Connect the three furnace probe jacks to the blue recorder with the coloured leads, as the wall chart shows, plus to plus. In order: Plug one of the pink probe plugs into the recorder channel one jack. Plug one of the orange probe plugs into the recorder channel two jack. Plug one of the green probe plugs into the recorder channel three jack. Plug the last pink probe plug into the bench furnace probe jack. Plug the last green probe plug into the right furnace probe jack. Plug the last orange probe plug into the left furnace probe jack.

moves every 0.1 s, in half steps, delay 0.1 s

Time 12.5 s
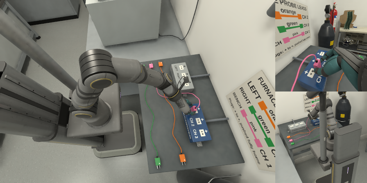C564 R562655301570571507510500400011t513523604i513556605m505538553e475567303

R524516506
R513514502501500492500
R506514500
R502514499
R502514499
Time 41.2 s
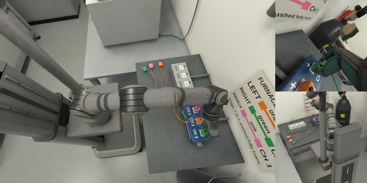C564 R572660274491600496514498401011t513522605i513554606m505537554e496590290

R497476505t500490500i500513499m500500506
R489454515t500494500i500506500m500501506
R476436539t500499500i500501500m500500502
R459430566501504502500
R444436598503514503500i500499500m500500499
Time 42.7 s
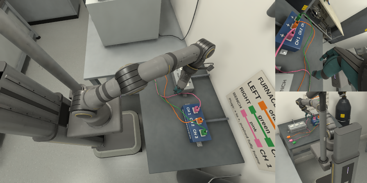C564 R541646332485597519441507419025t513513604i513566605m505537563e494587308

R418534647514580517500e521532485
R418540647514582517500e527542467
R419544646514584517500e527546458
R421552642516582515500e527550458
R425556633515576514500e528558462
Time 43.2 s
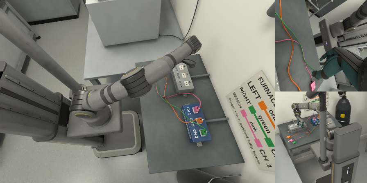C564 R525654362491594534408505461025t513513604i513566605m505537563e498595304

R434562617512558511500e526566475
R444566598509540508500e526576491
R461564571507522505500e521572500
R475560545505512503500e518566506
R488542523e510546499
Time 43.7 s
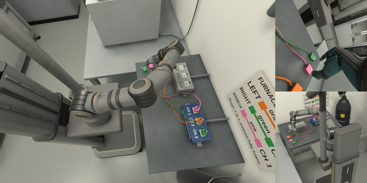C564 R514666382497591541400501492025t513513604i513566605m505537563e503608302

R495524510
hold
hold
hold
hold
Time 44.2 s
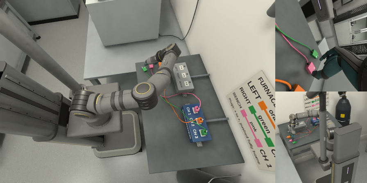C564 R513670384497591542400500494025t513513604i513566605m505537563e504611302

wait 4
R503512497t500505500i500495500
R506524498500498500500e504524505
R507534499e505540503
R504536499t500504500i500496500e506546500
R502532499500498500500t500504500e505540503
R502524499t500504500i500496500e503532500
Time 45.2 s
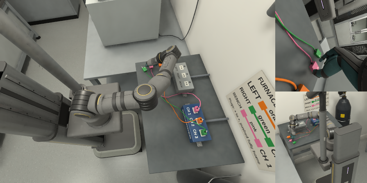C564 R514675384497591542400500493016t513519604i513560605m506536563e504617302

Rt500504500i500497500
Rt500504500i500496500
Rt500499500i500501500
Rt500503499i500497499m500500499
Rt501507498i501493498m500500497
R499500498t501511498i501490498
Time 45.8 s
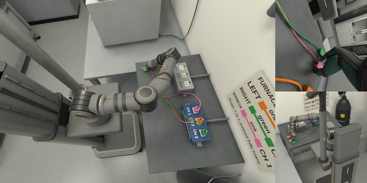C564 R514678384497591542400500492011t513523604i513557605m506537561e505620302

Rm500500497
Rt500510498i501491498m500500497
R502490499500502500500
R505470496498504501500m500500497
R512444490496512501500
R520418477492524499500
R531404460483542502500m500500498e493452448
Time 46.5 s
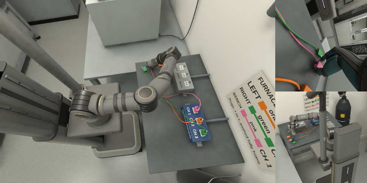C564 R515673384498591541400500496010t513523604i513556605m506537556e504616300

R540400439474564507500e488448431
R544414423466582513500e485460418
R546436413463594518500t501510497m500501498e481462416
R545462411463598524500e476472417
R545484411465600530500e479484426
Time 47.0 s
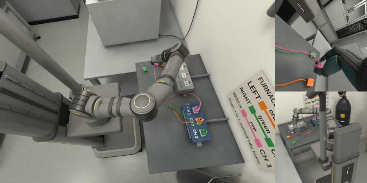C564 R523657370507597521409498542010t513524604i513556605m506537554e501607285

R546502413466600534500e478496432
R550514414469598537500
R554524419471594540500
R558530426476588539500e487516461
R562532437481576533500e495520475
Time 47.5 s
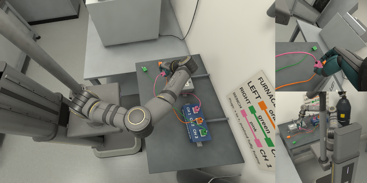C564 R531657355493600501451496587011t513524604i513556605m506538553e498606275

R563530451485558526500e503528492
R558518469492538507500
R544502483498522483500
R533488495503510458500
R526482499506502442500
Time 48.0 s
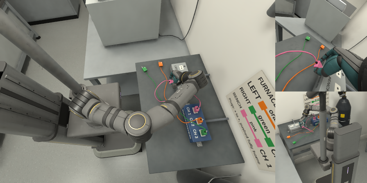C564 R542662345481598498488500599011t513524604i513556605m506538553e496608271

R523484502506500437500
R523488502508500435500
R515488503507500444500
R508484501506498458500
R503476500
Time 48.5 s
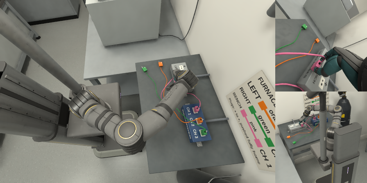C564 R548660346518598502489500599010t513524604i513556605m506538553e491603264

R503466500502500493500
R517464501499500514500
R539468503496502535500i501489498
R558478506495500549500
R570488508493500553500
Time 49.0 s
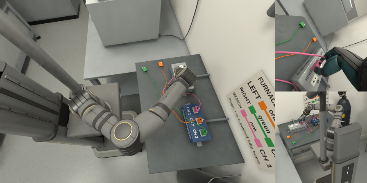C564 R551654346518598502489500599010t513524604i512557605m506538553e493603268

R565496508495500544500
R553500507496500530500
R535502504497500515500
R521500503
hold
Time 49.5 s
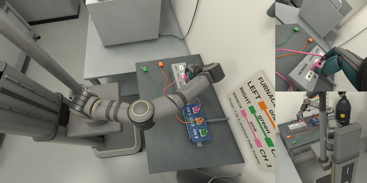C564 R562653347494600499489500599010t513524604i512557606m506538553e502609286

hold
hold
hold
R506500489501498502500
R511504482501496504500
R514508480502494506500
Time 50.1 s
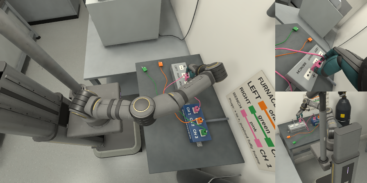C564 R563653347493600499488500599010t513524604i512557606m506538553e502610287

R513512481
R508514488
R503514492
R502514496
R500514497
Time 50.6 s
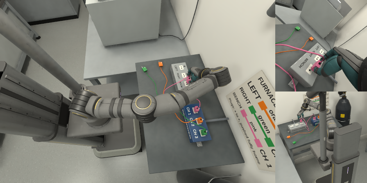C564 R565655344491600500486499599010t513524604i512557606m506538553e503612290

R500514500
R500512500
R500510500
hold
hold
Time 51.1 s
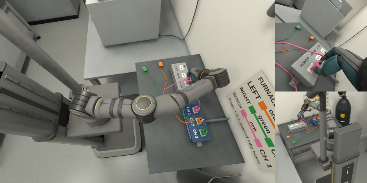C564 R565658344491600500486499599010t513524604i512557606m506538553e503613289

hold
hold
R499504498t501514496i503486495
R499508498t503525490i505475489m500500501
R500512497t504536482i507465481
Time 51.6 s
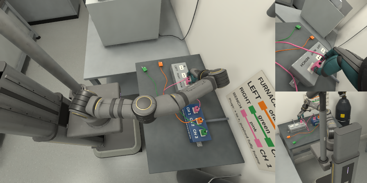C564 R565658344491600500486499599010t513524604i513556605m506538553e503613289

R502516499t504536481
R502520499t504536481m500500499
R500524500
R500526500i507465481
R502528499
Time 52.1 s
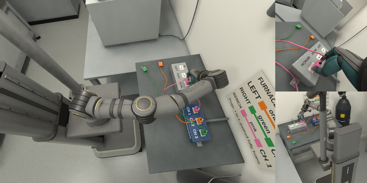C564 R565659344491600500486499599009t513525604i513556605m506538553e503614289

hold
hold
R501514502
R501508502
R501504502
R501500502
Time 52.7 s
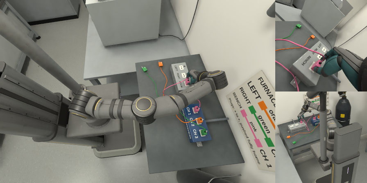C564 R564660344491600500486499599009t514525604i513555605m506538553e503614289

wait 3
R500504500t502520493i503481493
R500506500t500501500i500499500
Rt500499500i500501500
R502502499t500499500i500502500
R506480498500496497500t500499500i500502500
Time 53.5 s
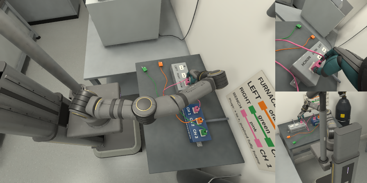C564 R564660344491600500486499599012t514522604i513557605m506538553e503614289

R509452495499492490500t500498500i500502500
R515426493496480474500t499490500i500509500m500499504
R521414487492468457500t499486500i500516500m500499506
R527420485488452439500t499488500i500513500m500499506
R531432484483442428500i500505500m500500505
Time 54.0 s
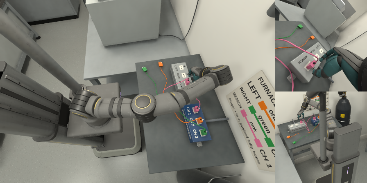C564 R567652343501600498478502597025t513514605i513567605m506537556e503610290

R534448484479434423500m500500504
R534458487476430423500
R532466488473428426500
R530472492470426425500
R526476496467424428500
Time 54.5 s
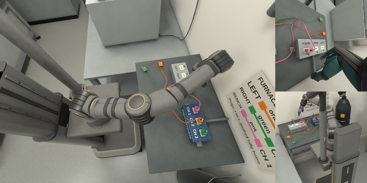C564 R576640340555583497446538575034t512507604i513572605m506536562e499599284

R523478502466424429500
R516480507464422433500
R512484511462422435500
R506488513461420439500e484492469
R500490518459420440500e484494469
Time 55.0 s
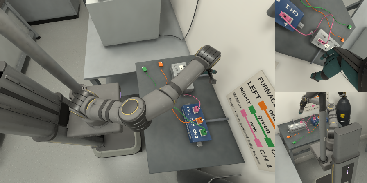C564 R580636341582555516443575535034t512507604i513572605m506536562e496596279

R494494524458420441500
R487496527458420441500
R479502531456420443500
R472506535455418444500
R462512538456418446500
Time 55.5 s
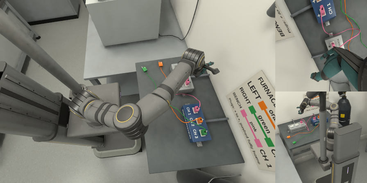C564 R579634347581530550473595486034t512507604i513572605m506536562e492594274

R454518539454416447500
R445522540456416448500
R436526542456416448500e485502473
R429532543457416447500
R420538542457416447500
